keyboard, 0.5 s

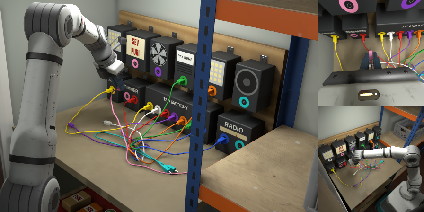R -120 523 1377, 33 87 36, 73 0 -68, 11. Camera 667, 2 40 92, 100 -4 0

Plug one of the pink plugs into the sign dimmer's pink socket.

> a12 f61 w86 e2 x11
